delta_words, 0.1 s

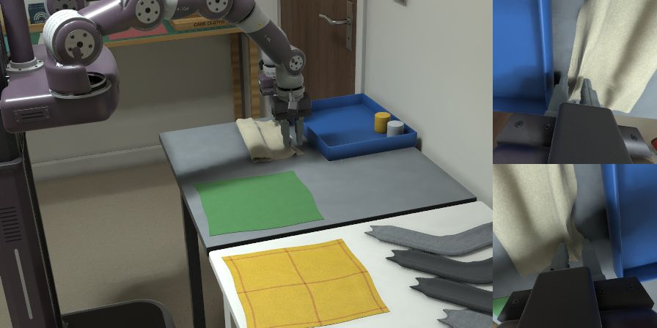R 87 734 1657, 2 100 4, 98 -3 19, 25. L 60 733 1832, 4 100 -3, -98 4 -18, 24. Base. Camera 766, -2 43 90, 100 5 0

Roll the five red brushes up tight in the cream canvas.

R left 1 up 3 near 1 L left 2 up 3 away 1 open 3 B500500500
